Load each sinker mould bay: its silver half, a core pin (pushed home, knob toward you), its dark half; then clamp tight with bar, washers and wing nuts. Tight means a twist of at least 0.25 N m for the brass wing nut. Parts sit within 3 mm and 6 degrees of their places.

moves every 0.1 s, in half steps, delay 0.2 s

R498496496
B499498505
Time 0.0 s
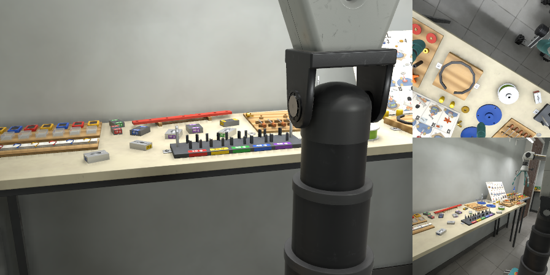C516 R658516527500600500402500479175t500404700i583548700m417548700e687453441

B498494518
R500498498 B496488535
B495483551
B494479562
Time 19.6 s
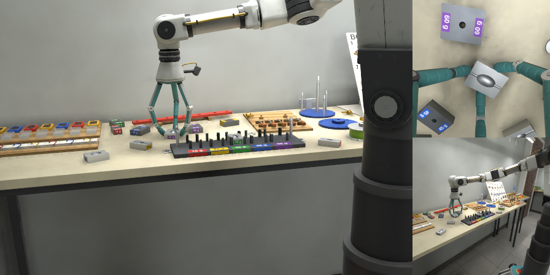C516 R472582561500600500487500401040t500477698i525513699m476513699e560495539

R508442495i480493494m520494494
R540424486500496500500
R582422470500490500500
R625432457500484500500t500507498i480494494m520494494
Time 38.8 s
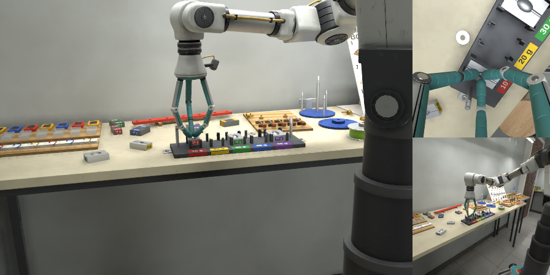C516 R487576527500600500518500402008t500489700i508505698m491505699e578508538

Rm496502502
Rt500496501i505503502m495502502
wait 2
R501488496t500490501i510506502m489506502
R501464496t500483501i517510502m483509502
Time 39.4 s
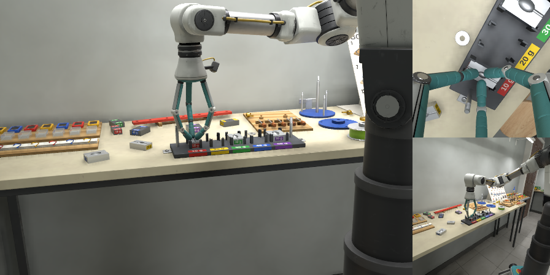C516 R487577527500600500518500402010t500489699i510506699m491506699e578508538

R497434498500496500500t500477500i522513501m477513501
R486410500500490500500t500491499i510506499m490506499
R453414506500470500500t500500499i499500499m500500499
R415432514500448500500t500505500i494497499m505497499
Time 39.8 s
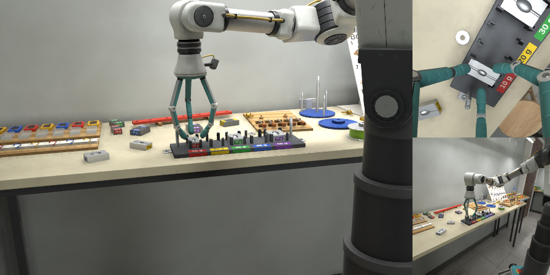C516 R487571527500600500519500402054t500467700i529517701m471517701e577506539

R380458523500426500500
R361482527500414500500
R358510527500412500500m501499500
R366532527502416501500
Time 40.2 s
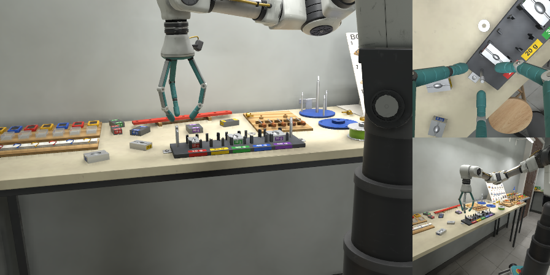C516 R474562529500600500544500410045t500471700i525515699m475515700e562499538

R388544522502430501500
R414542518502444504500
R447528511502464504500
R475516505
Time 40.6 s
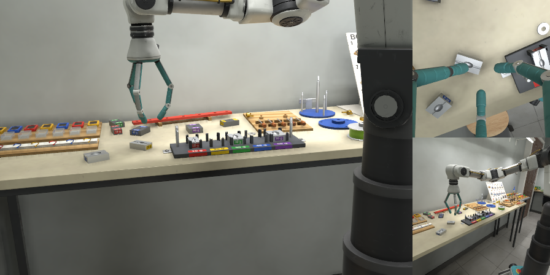C516 R454566533501600499577498437044t500472700i525515699m475514700e544494529

hold
hold
hold
R499498497
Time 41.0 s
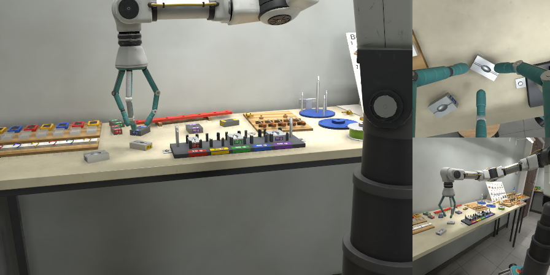C516 R449569535500600500584500446044t500472700i525515699m475514700e541494527

hold
R499500497
R499516497
R501534498
R502548497
R502554497
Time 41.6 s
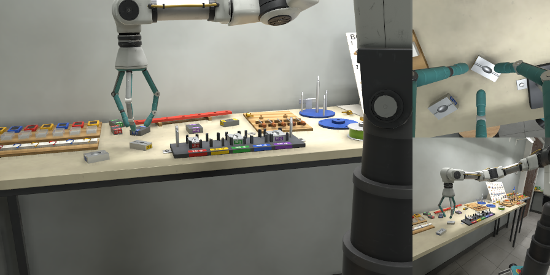C516 R449571535500600500584500446044t500472700i525515699m475514700e541495527

R502554497
R501548498
R501534498
hold
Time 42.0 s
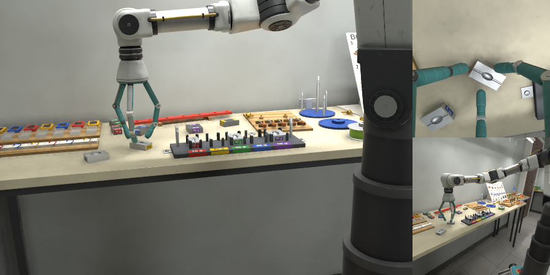C516 R449580535500600500584500446044t500472700i525515699m475514700e541498525

hold
hold
hold
hold
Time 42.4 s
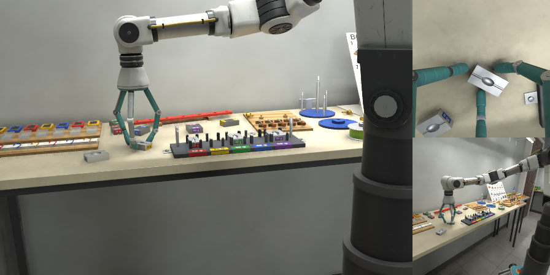C516 R449583535500600500584500446044t500472700i525515699m475514700e540499524

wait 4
Rt500505500i496497500m505498500
hold
Rt500505500i496497500m504498500
Rt500505500i496498500m504497500
Rt500505500i499500500m504497500
R502498497t500501500m500500499
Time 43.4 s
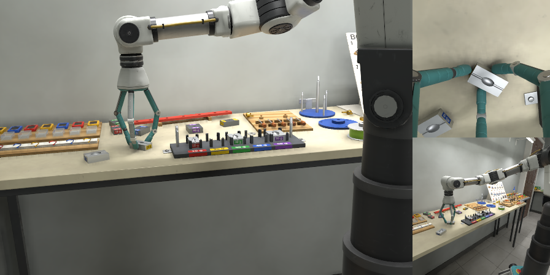C516 R449583535500600500584500446033t500478700i521511700m480512700e541499524

Rt500504499i493496498m506497498
Rt500507497i487493496m511495496
Rt500511496i485492495m515492495
Rm515492495
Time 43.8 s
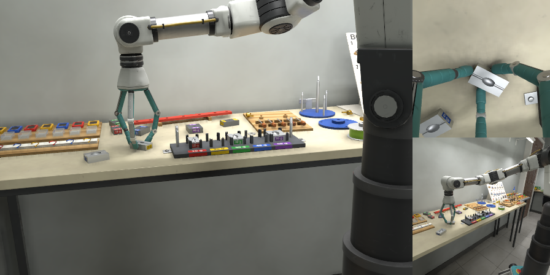C516 R449583535500600500584500446030t500480699i520511699m481510699e541499524

Rt500508498i486494496
Rt500506498m515493495
hold
Ri485495495m516494495
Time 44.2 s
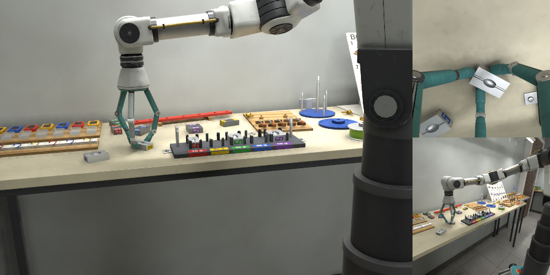C516 R449583535500600500584500446027t500483698i519510699m481509699e541499524

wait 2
R499468497
R507438497500502500500
R531404496500514500500
R566390493500530500500e568476564
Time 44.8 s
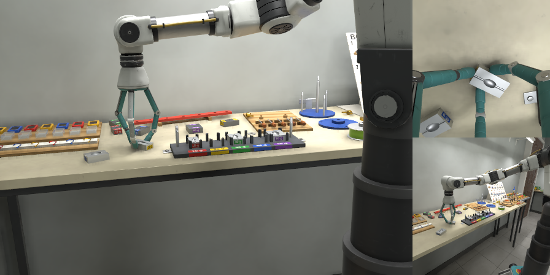C516 R449580535500600500584500446027t500483698i519510699m481509699e541498525

R610396493500550500500
R644414491500566500500t500505499i485496496m517495495
R670444491498576499500
R681474489499582497500
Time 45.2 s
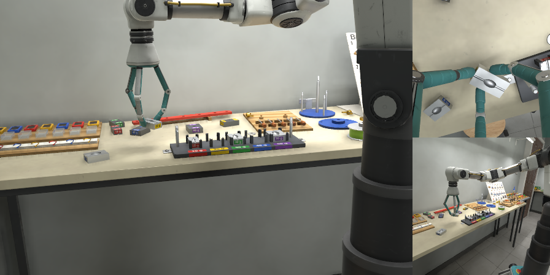C516 R465563534499600500568501427027t500483698i519510699m481509699e555496535

R680508488499582497500i484496495m516495495
R668540487499578497500
R631562490499560497500
R589568491498542499500m516496495
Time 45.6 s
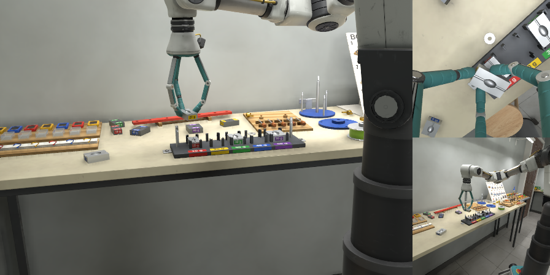C516 R489563533499600501536501407027t500484698i519511699m481510699e580501543

R548552493
Rt500504499
hold
R502502497m517496495
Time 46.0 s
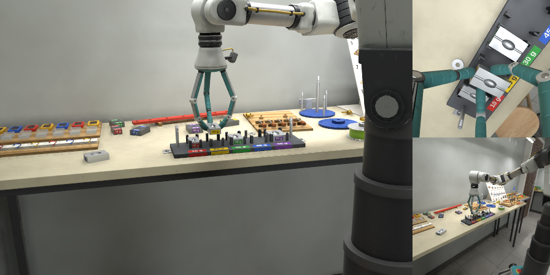C516 R500572532499600500519500402027t500484698i519511699m481510699e591504542

hold
hold
R500502500495500497500
R499504502492500497500t500503499i483496495
R498506503492500497500
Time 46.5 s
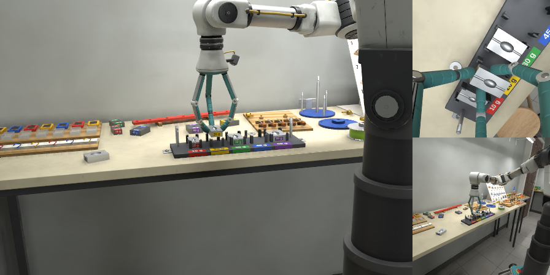C516 R500573532500600500518500402027t500484698i519511699m481510699e592504542

R499506502
R501506498t500503500
R501506498
R501506498
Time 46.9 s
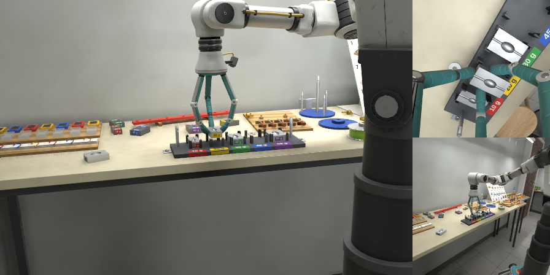C516 R500574533501600496518496402027t500483698i519511699m481510699e591505542

R501506498i483497495
hold
hold
R501502498
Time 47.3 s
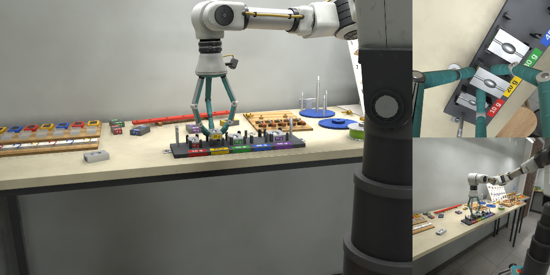C516 R500575533501600496518496402027t500484699i519511699m481510699e591505542

hold
Rt500502499
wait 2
Rt500501500i491498498m509498498
R499500497t500500501i500500501m500500501
R499496497t500499500i501501500m499500500
R499492497t500498500i501501500m499501500
R501480496t500497499i501501499m499501499
R502468494t500497500i502502500m498502500
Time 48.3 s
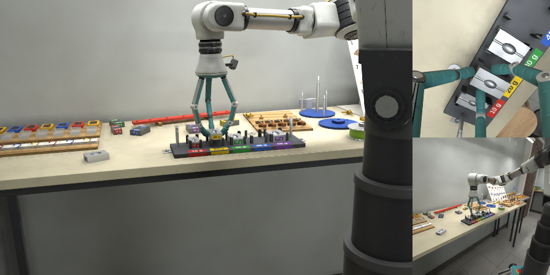C516 R500576533501600496518496402031t500482699i521512700m479510699e591505542

R505470482504500501500
R505478470508500503500t500497500i501501500m500501500
R506488468t500496501i499499500
Ri499499500
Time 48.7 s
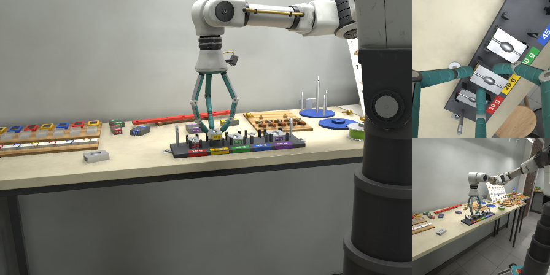C516 R501572532501600497518497402035t500479699i522513699m478512699e591504542

Rt500498501
Rt500499500
hold
hold
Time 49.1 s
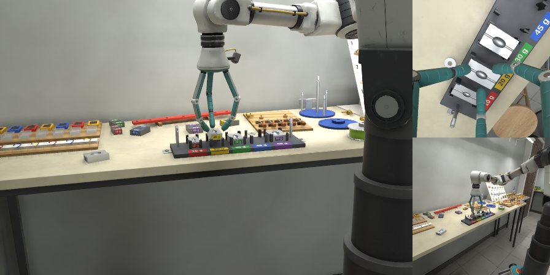C516 R501571529500600500519500402037t500475699i522513699m478512699e592504542

Rt500506500i496497500m504498500
R499496497t500511500i491495500m509495500
R499498497t500505498i493496498m507496498
Rt500520492i474485489m526485489
R499502497t500502501i498499501m501499501
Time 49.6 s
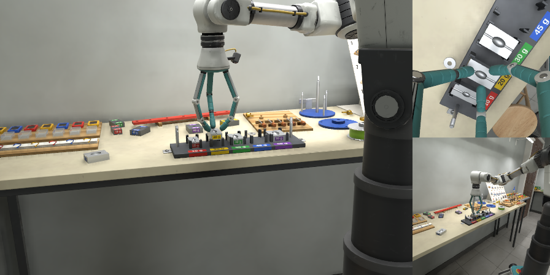C516 R501571529500600500519500402020t500484699i514508699m486508699e592504542

R499502497501500498500t500506499i492495498m507496498
R499504497t500512496i484491493m516492494
R499506497t500496502i506504503m495503503
R501512498i508506504
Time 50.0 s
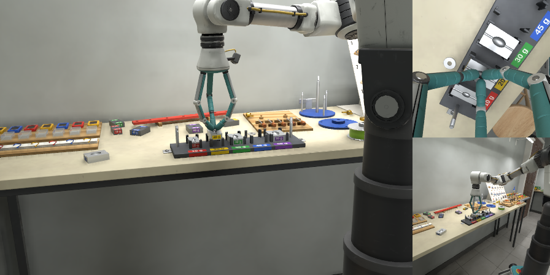C516 R501572529500600500519500402000t500493696i504502696m495502695e591505542

R501516498m493505503
R502524497i505503502m495503502
R502530497t500495502i506503502m495503502
R502536497i506504502m494504502
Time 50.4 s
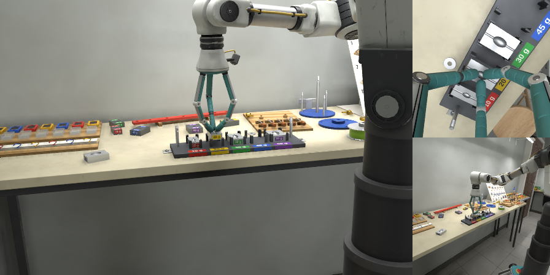C516 R501573529500600500519500402008t500489699i508505698m491505698e591505542

R502536497t500495502i507504503m493505503
R504530498t500494502i508505504
Rm494504503
Ri509506504
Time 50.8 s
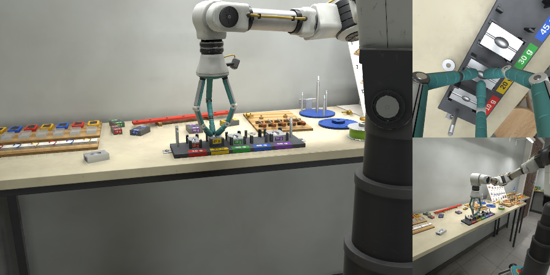C516 R500576529500600500519500402011t500487699i509505698m489506699e591506541

Rt500495501m494504502
Ri510506504
Rt500495501m494504502
hold
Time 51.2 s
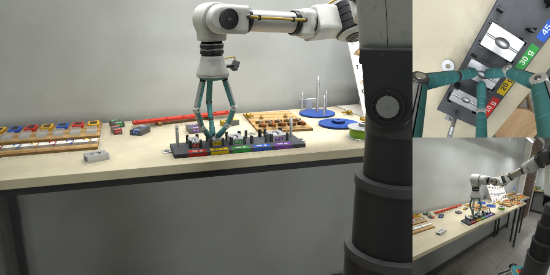C516 R501576529500600500519500402015t500485699i511507699m488507699e591506541

Ri509505503m494503502
Rt500495501i510506503m492504502
R503496495t500488501i515509503m487507502
R503470495500502500500t500481500i522513502m481511501
R485442493500510500500t500477500i527516501m481511500
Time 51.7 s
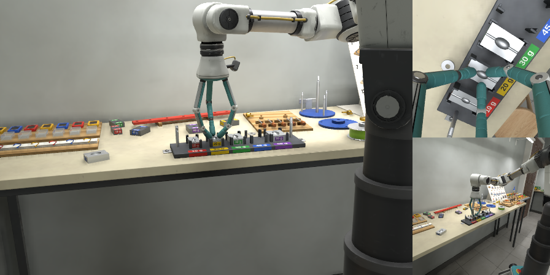C516 R501576529500600500519500402019t500483700i513507699m486508699e591506541

R458412487500522500500t500491500i510506499m494503499
R419410478500540500500t500501500i496498498m502499499
R384428470500558500500t500506500i491495499
R356452464500570500500i494496499
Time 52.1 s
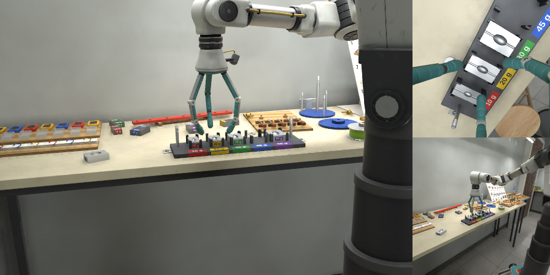C516 R498568528500600500512500401066t500462700i537521701m468519700e586504542

R345474459500578500500i497498500m501499500
R339490458501580498500
R337500457500582500500
R338512459502582501500
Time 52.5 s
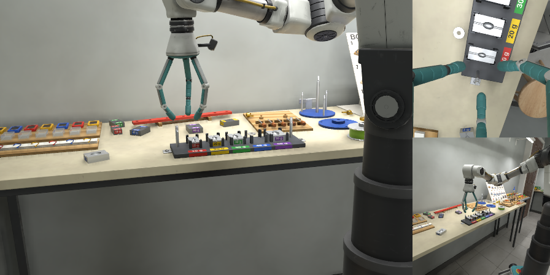C516 R477561523500600499476499403054t500467700i529517700m471517700e563505534

R341524459502582501500
R344532461502580501500
R349536461502576501500
R367532466503568502500
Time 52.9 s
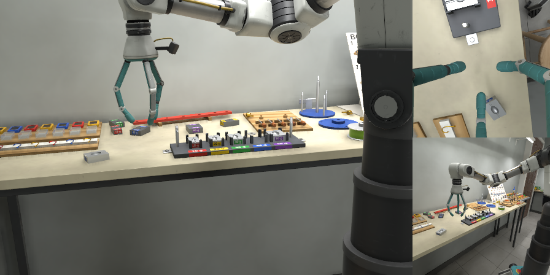C516 R452564518501600499438500422053t500467700i528516700m471516700e539504520

R393526471503556502500
R429516480503538502500
R462508489
hold
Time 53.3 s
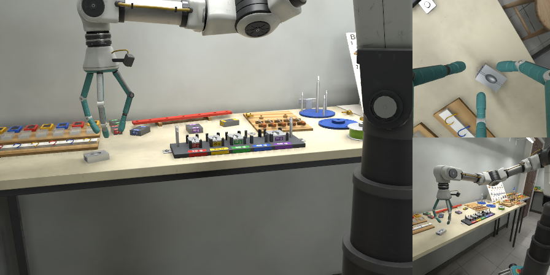C516 R431569513501600499414501449053t500467700i528516700m471516700e521497503

hold
hold
hold
R501514498500496500500
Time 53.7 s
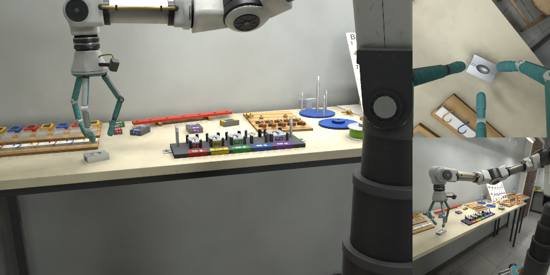C516 R428570512500600500411500454053t500467700i528516700m471516700e520496500

R500532500500492500500
R500548500500490500500
R500554500
R501554498
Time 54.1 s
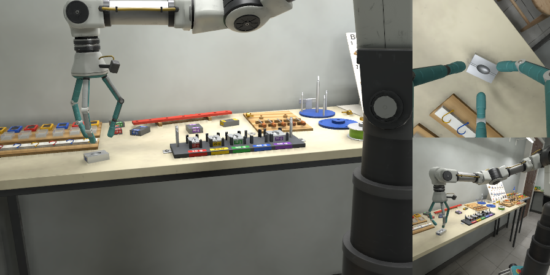C516 R428572512500600500412500452053t500467700i528516700m471516700e519496499

R503550499502498501500
R502534497
R502518497
hold
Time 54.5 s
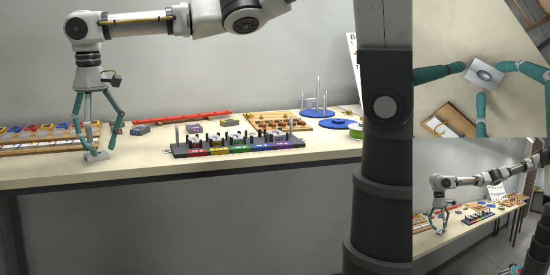C516 R428581513500600500414500450053t500467700i528516700m471516700e518498496

hold
hold
Rt500504500i497498500m503499500
Rt500506500i495497500m505498500
Rt500506500m505498500
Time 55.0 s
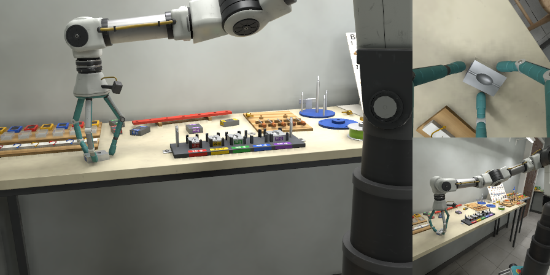C516 R428582513500600500414500449053t500467700i528516700m471516700e518498495

Rt500506500i495497500m504497500
Rt500501500i499500500m500499500
Rt500505498i493496498m506496498
R502498497t500509497i487493496m513493496
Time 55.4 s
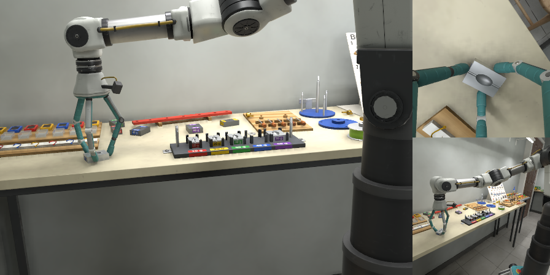C516 R428582513500600500414500449042t500474700i524514700m475514700e518498495

Rt500513496i483491495m517491495
Rt500511497
Rt500508498i483492495m517493495
hold
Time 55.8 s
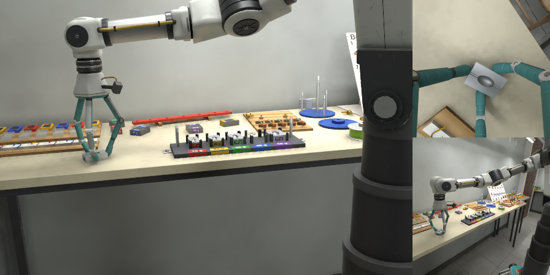C516 R428583513500600500414500449036t500478698i523512699m477512699e518498495

Ri483493495
Rm517494495
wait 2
Ri482494494
R502492497
R502470497
R507446497500498500500i482495495m518495495
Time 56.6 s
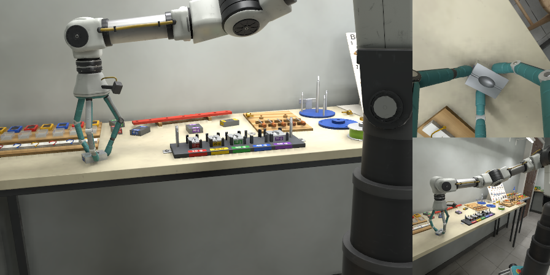C516 R428583513500600500414500449036t500479698i522512699m477512699e518498495

R531426504500490500500e537502567
R562418511500478500500
R602422523500466500500
R634430529500454500500
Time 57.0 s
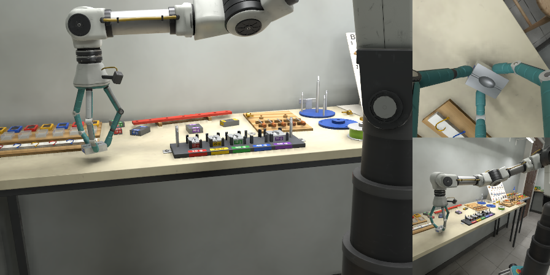C516 R430574513500600500416500446036t500479698i522512699m477512699e523499503

R655440534498448499500
R665446536498444499500t500506499m518496495
R668460535499442497500e650496614
R671472535499440497500e655484606
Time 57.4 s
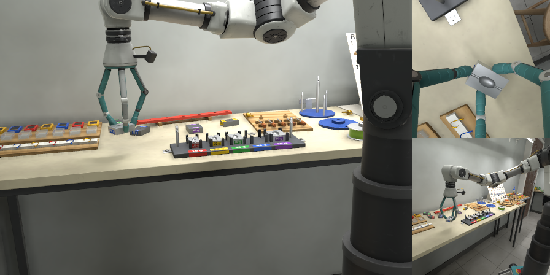C516 R451564519499600500432499427036t500479698i522512699m477512699e543505522

R672486536499440497500e660478595
R672494536499440497500t500505499i482495495m519495495
R672504536499440497500
R671512535499440497500i482496495m518496495
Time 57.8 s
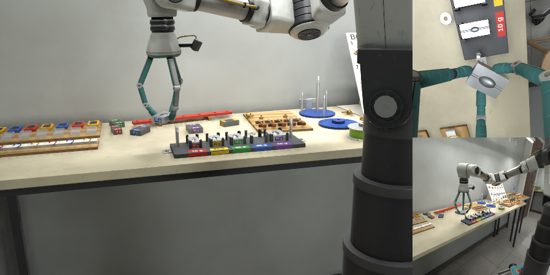C516 R477561525499600501458500409036t500479698i523513699m477513699e568503538

R668520535498440499500
R668528535498442499500i481496495
R664532535498442499500t500503499
R656534532501446498500m519496495
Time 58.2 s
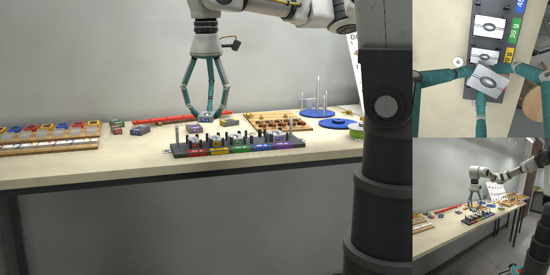C516 R503564531499600500488500401035t500481698i523513699m477513699e594500544

R627538525501454498500
R592542517501468498500t500501500i481497495m519497495e594482492
R554534509499480497500
hold
